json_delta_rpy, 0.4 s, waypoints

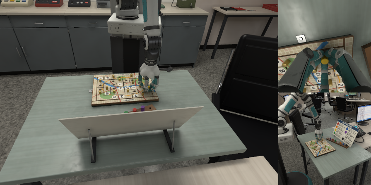R 471 163 37, 0 0 -100, 63 -78 0, 13, tips 0 -14 146, 14 -4 146, 9 12 146, -8 11 146, -13 -4 146. Base. Camera 1196 141 568, -79 -3 -62, -7 100 4

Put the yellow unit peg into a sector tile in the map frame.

{"arm": {"position": {"x": -0.6, "y": 0.2, "z": -1.0}, "grip": 0.10, "thumb": {"thumb_x": 0.0, "thumb_y": -1.0, "thumb_z": 0.0}, "index": {"index_x": 2.3, "index_y": -0.6, "index_z": -0.3}, "middle": {"middle_x": 0.1, "middle_y": 1.0, "middle_z": 0.0}, "ring": {"ring_x": -0.1, "ring_y": 1.0, "ring_z": 0.0}, "little": {"little_x": -2.1, "little_y": -0.6, "little_z": -0.4}}}
